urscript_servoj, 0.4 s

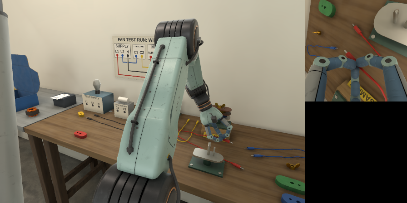R joints 17 28 92 -36 61 -58, 426 -281 77, -26 -51 -82, 39 73 -57, 2, tips 0 -8 129, 9 3 132, -9 3 132. Torso joints 149. Base. Camera -268 -50 489, 94 10 -34, 11 -99 1
servoj([0.2960, 0.4882, 1.6076, -0.6217, 1.0657, -1.0106])
rq_move(251)
set_thumb([0.000, -0.008, 0.129])
set_index([0.009, 0.003, 0.132])
set_middle([-0.009, 0.003, 0.132])
set_torso([0.149])
set_base([0.000, 0.000, 0.0000])

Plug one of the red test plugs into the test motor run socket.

servoj([0.0501, 0.3824, 1.7691, -0.8007, 0.9458, -1.0632])
rq_move(255)
set_thumb([0.000, -0.003, 0.127])
set_index([-0.005, -0.002, 0.122])
set_middle([0.005, -0.003, 0.122])
